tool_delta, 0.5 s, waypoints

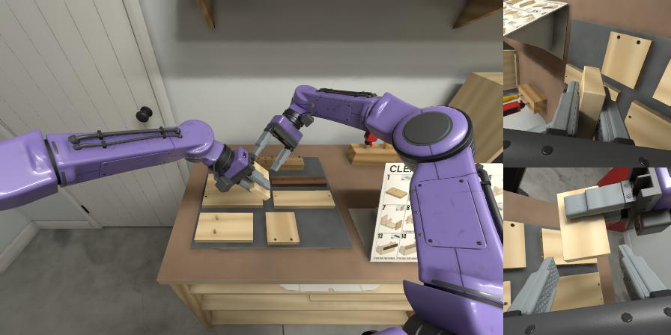R 42 376 438, -56 57 -61, -71 -71 -1, 72. L 26 402 356, 71 71 0, -71 71 1, 22. Base. Head -15 43. Camera 616, 0 68 73, 100 0 0

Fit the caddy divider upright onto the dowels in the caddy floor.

R574500485512507484500 L500525496490509557478 B500500500
